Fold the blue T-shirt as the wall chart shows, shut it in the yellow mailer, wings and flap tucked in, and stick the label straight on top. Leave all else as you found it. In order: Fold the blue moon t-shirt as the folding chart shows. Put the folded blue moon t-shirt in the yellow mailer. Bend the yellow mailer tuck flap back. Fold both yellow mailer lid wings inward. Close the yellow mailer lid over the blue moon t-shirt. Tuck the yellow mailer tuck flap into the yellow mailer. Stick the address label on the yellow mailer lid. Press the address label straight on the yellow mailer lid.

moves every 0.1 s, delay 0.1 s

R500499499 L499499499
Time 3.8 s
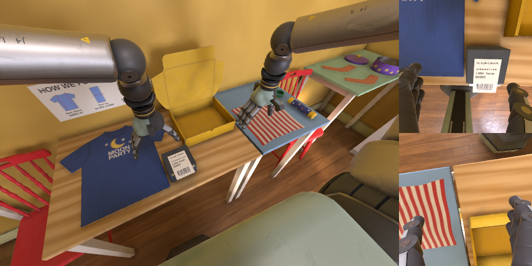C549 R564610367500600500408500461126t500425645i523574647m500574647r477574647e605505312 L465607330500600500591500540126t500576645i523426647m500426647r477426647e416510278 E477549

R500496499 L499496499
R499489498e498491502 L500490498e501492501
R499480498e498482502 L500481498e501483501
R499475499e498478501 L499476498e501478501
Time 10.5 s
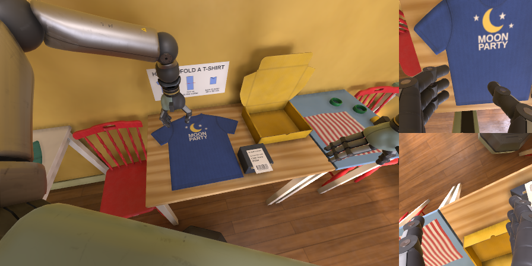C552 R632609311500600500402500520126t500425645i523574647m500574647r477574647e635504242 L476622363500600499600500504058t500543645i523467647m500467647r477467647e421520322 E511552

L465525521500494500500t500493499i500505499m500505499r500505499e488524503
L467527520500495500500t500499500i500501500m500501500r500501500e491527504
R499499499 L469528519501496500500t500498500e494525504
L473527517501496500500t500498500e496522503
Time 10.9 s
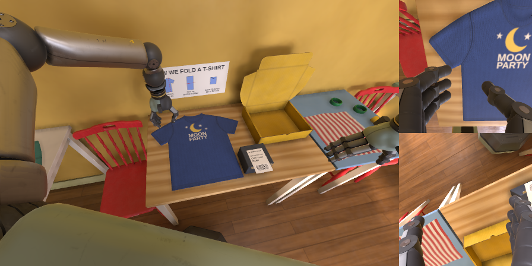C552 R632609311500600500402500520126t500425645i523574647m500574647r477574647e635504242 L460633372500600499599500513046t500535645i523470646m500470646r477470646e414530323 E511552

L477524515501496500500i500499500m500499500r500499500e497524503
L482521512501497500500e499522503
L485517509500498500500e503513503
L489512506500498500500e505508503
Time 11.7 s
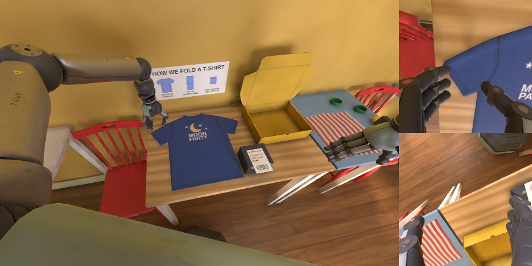C552 R632609311500600500402500520126t500425645i523574647m500574647r477574647e635504242 L446649381500600500598500520046t500533645i523469647m500469647r477469647e413542324 E511552

hold
hold
hold
L499499498
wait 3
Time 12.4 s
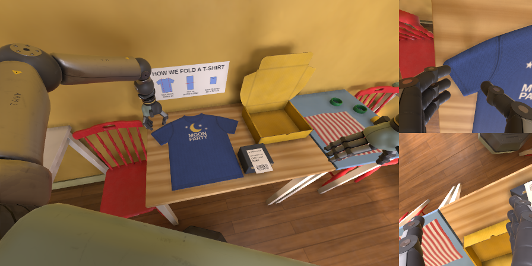C552 R632609311500600500402500520126t500425645i523574647m500574647r477574647e635504242 L446649381500600500598500520046t500533645i523469647m500469647r477469647e412542324 E511552

hold
R501499498
R503499497501502501500
R505499495501504501500
R506499494502505501500
R508500493502506502500
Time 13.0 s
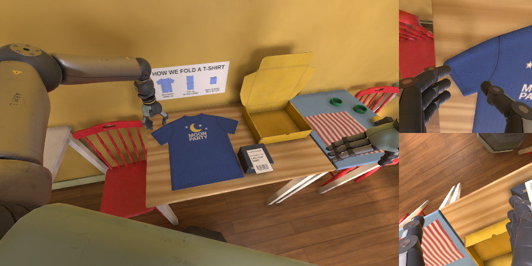C552 R633609310499600500403499522126t500425645i523574647m500574647r477574647e636505240 L446649381500600500598500520046t500533645i523469647m500469647r477469647e412542324 E511552

R509501491502506503500
R510501490503507504500e507508485
R510503489503509505500
R509505488503510506500
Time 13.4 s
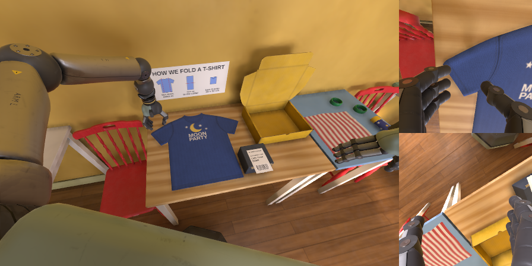C552 R637609307495600504405494532126t500425645i523574647m500574647r477574647e639509233 L446649381500600500598500520046t500533645i523469647m500469647r477469647e412542324 E511552

R508507488503510506500
R506509489504511507500
R502512490504511509500e510525480
R498515491503510510500e508524484
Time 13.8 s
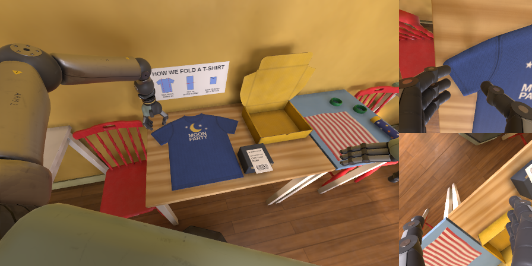C552 R640613303486598511413482545126t500425645i523574647m500574647r477574647e644518223 L446649381500600500598500520046t500533645i523469647m500469647r477469647e412542324 E511552

R494518493503510511500e508529485
R488520496503509511500e509537484
R482521500503508512500e508541487
R476522504503507514500e506543493
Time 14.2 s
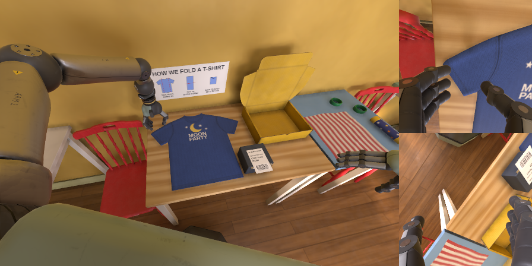C552 R636623301470593519426464557126t500425645i523574647m500574647r477574647e649536214 L446649381500600500598500520046t500533645i523469647m500469647r477469647e412542324 E511552

R468522509503506515500e504547498
R460522513503504515500e502550503
R453520517502502516500e499553510
R447515521501501516500e497552518
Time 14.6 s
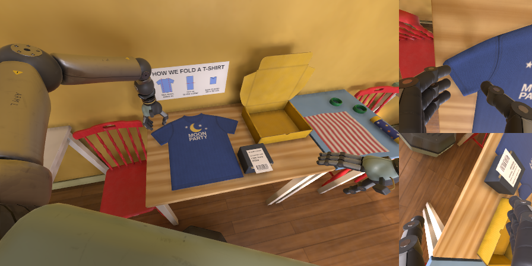C552 R623631305453585525440449561126t500425645i523574647m500574647r477574647e650551214 L446649381500600500598500520046t500533645i523469647m500469647r477469647e412542324 E511552

R440511526501499515500e494550526
R433508528501496514500e491547533
R429502528501494513500e488542539
R426497528500493512500e485536545
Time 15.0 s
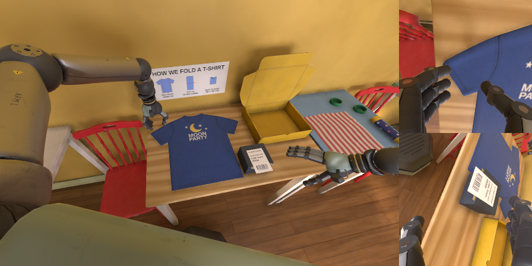C552 R597637316435571525452435559126t500425645i523574647m500574647r477574647e647572224 L446649381500600500598500520046t500533645i523469647m500469647r477469647e412542324 E511552

R422492526499491511500e481531551
R419487522499489509500e478524555
R418483518499488506500e475517557
R419479515500487504500e472510558
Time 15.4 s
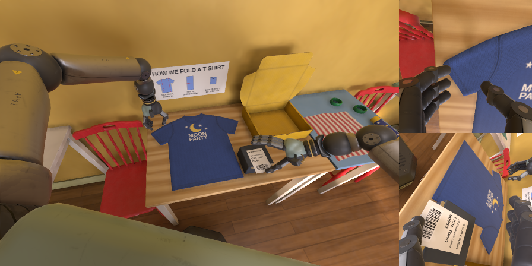C552 R562634326421560513455429555126t500420643i523574647m500574647r477574647e639585245 L446649381500600500598500520046t500533645i523469647m500469647r477469647e412542324 E511552

R419478510501486503500t500508504e468504559
R423479502501485500500e466496557
R428479496501485497500t500501501e464488556
R433480491502485495500e462482553
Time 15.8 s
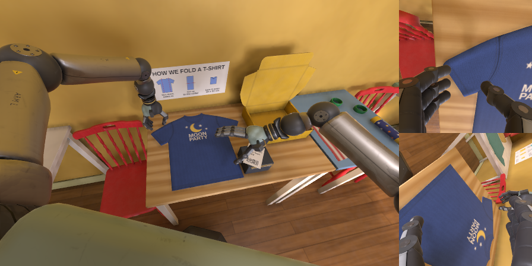C552 R528625330419558495446428544126t500424645i523574647m500574647r477574647e626587270 L446649381500600500598500520046t500533645i523469647m500469647r477469647e413542323 E511552

R438482486503485493500e460477550
R445486483503486491500e459472545
R451489481503486489500e458468540
R458492481505487488500e457466535
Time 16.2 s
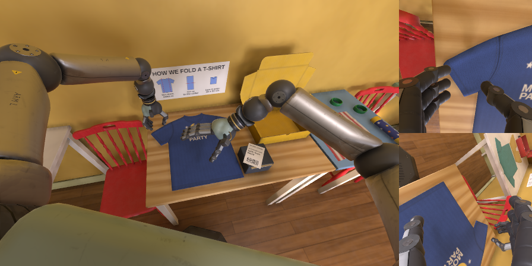C552 R501618324428567480430434528126t500424645i523574647m500574647r477574647e609577291 L446649381500600500598500520046t500533645i523469647m500469647r477469647e413542323 E511552

R465496481506489487500e458465529
R471499481506490486500e458463524
R478502482507490486500e459465519
R483503484507491486500e459467515
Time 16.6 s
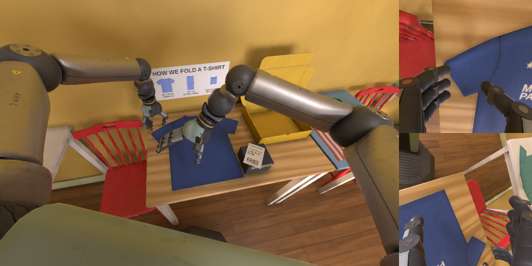C552 R484617315450583475413450507126t500424645i523574647m500574647r477574647e586558306 L446649381500600500598500520046t500533645i523469647m500469647r477469647e413542323 E511552

R488505487508493486500e462469510
R492506490508494487500e465470506
R496506492508494487500e467471504
R498506494508495488500e468474501
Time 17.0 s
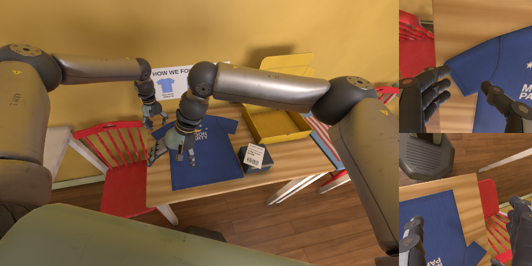C552 R480619311469593480406467493126t500424645i523574647m500574647r477574647e574548309 L447649381500600500598500520046t500533645i523469647m500469647r477469647e413542323 E511552

R500505496508496489500e470477499
R502504498507497490500e475480498
R503504499507498491500e477483497
R504504499506498492500e480487497
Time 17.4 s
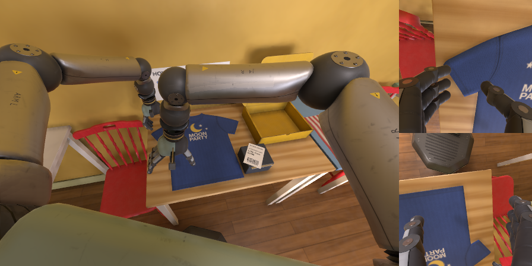C552 R480622310487599490402485484126t500424645i523574647m500574647r477574647e561537308 L447649381500600500598500520046t500533645i523469647m500469647r477469647e413542324 E511552

R504502500505498493500e483489497
R503501500504499495500e486491497
R503501500503499496500
R502500500502499497500
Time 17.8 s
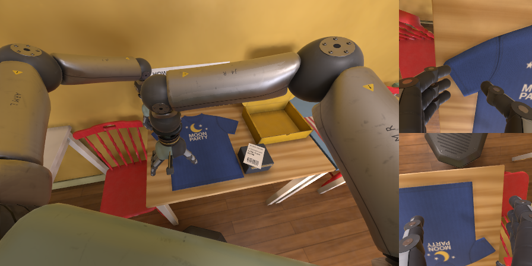C552 R481624311497600498402497481126t500424645i523574647m500574647r477574647e554532307 L447649381500600500598500520046t500533645i523469647m500469647r477469647e413542324 E511552

hold
R501500499501500500500
hold
hold
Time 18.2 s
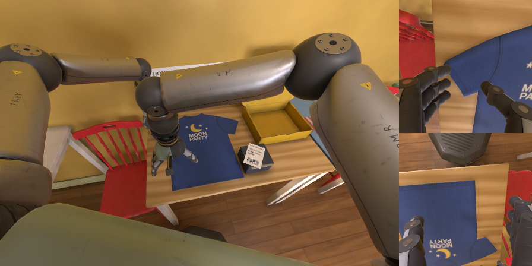C552 R482624311500600500402500480126t500424645i523574647m500574647r477574647e552531306 L447649381500600500598500520046t500533645i523469647m500469647r477469647e413542324 E511552

hold
hold
R501499498
R501498497
hold
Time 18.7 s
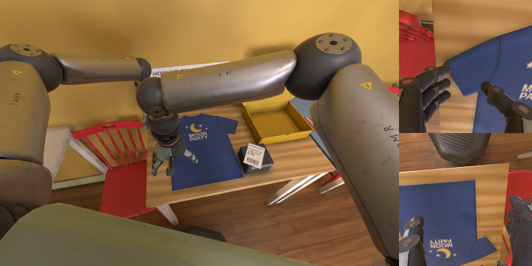C552 R482624311500600500402500480126t500424645i523574647m500574647r477574647e552531306 L447649381500600500598500520046t500533645i523469647m500469647r477469647e413542324 E511552

hold
R501501499t500501500e498496499
R501504499t500505500i500496500m500496500r500496500e497494498 L501500499
R501507498t500508500i500493500m500493500r500493500e496495498 L501501499
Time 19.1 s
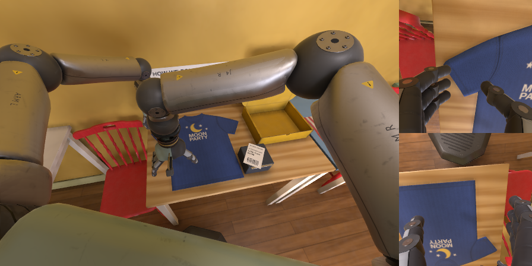C552 R482625311500600500402500480126t500426646i523573647m500573647r477573647e552529306 L447649381500600500598500520046t500533645i523469647m500469647r477469647e413542324 E511552

R501508498t500510500i500490500m500490500r500490500e497498499 L500502498
R501510499t500510499i500489499m500489499r500489499 L500502498
R501514498t500509499i500489499m500489499r500489499 L500503498
R501516498t500507499i500489500m500489500r500489500 L501503499
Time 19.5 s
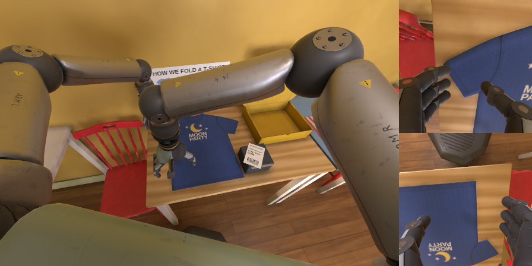C552 R482629311500600500402500480107t500436646i523561647m500561647r477561647e551529306 L446650381500600500598500520046t500533645i523469647m500469647r477469647e413543324 E511552

R501517498t500506499i500490500m500490500r500490500 L500504499
R502519498t500506499i500489500m500489500r500489500 L500505499
R501521498t500507500i500488500m500488500r500488500 L500505499
R501521499t500508500i500488500m500488500r500488500 L500505499
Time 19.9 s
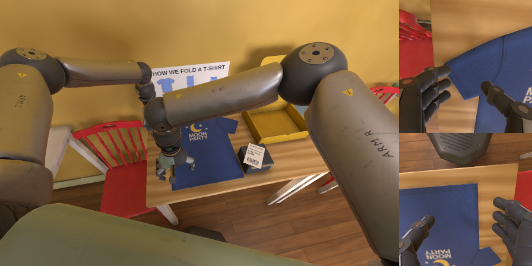C552 R482639310500600500402500480085t500444645i523547646m500547646r477547646e550536307 L446653381500600500598500520046t500533645i523469647m500469647r477469647e414544324 E511552

R501519499t500509500i500488500m500488500r500488500 L500505499
R501519499t500510500i500488500m500488500r500488500e499517502 L500505498
R501518498t500510500i500495500m500495500r500495500 L501505498
R501517498t500510500i500495500m500495500r500495500 L501505499
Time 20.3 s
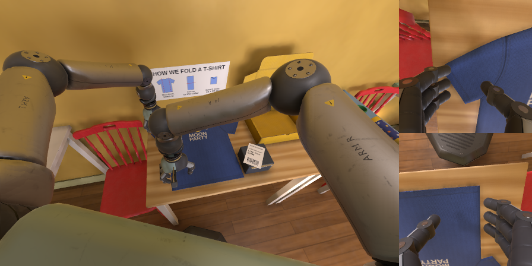C552 R482647310500600500402500480063t500454645i523534647m500534647r477534647e549543308 L446656380500600500598500520046t500533645i523469647m500469647r477469647e414546324 E511552

R501516498t500510500 L500504499
R501515499t500511500 L500504498
R501514499t500504500i500497500m500497500r500497500 L500505498
R501513498t500513498i500492499m500492499r500492499 L500505499
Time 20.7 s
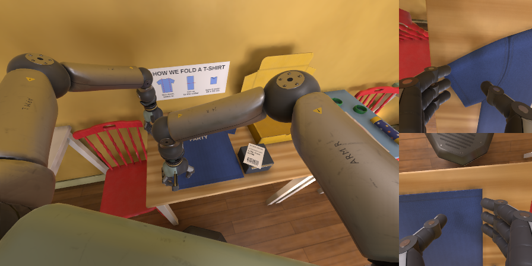C552 R482654310500600500402500480051t500463645i523532647m500532647r477532647e548546308 L446658380500600500598500520046t500533645i523469647m500469647r477469647e414547324 E511552

R501512498t500502500i500499500m500499500r500499500 L501504499
R501511499t500503500i500499500m500499500r500499500 L501503499
R501509499i500503500m500503500r500503500 L501504499
R501508499 L500504498
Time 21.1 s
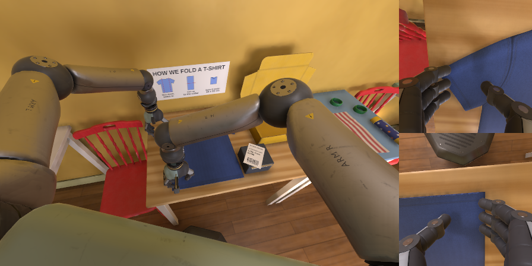C552 R482659310500600500402500480043t500468645i523529646m500529646r477529646e547550308 L446661381500600500598500520046t500533645i523469647m500469647r477469647e415549325 E511552

R501508499i500502500m500502500r500502500 L500504498
R501506499 L501503499
R501505499 L501503499
R500505499 L501502499
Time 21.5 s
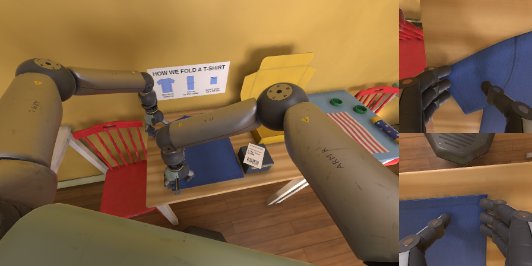C552 R482663310500600500402500480045t500468645i523530646m500530646r477530646e547553307 L446663380500600500598500520046t500533645i523469647m500469647r477469647e416550325 E511552

R500504499 L500502499
L500502499
R501501499 L500501498
R501501499 L501500498
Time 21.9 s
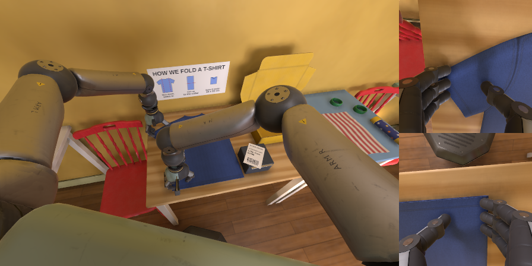C552 R482664310500600500402500480045t500468645i523530646m500530646r477530646e546554307 L446664381500600500598500520046t500533645i523469647m500469647r477469647e416551325 E511552

Re501506500 L501500498
R501500499 L501500499
Re501508500
hold
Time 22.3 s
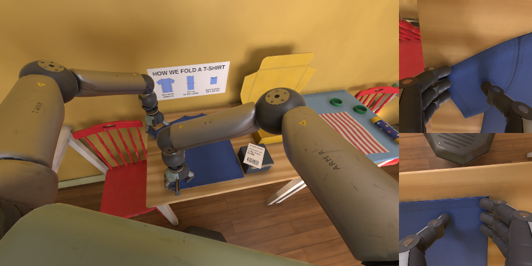C552 R482665310500600500402500480045t500468645i523530646m500530646r477530646e547557307 L446665381500600500598500520046t500533645i523469647m500469647r477469647e416551325 E511552

hold
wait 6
R501500499 L501499498
R501501499 L501500498
R501502498 L501501499
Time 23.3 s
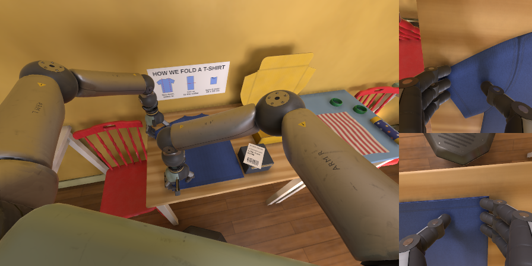C552 R482665310500600500402500480045t500468645i523531646m500530646r477530646e547557307 L446665380500600500598500520046t500533645i523469647m500469647r477469647e416551325 E511552

R500502498 L501501499
Rt500499500
L501500499
hold
Ri500501501
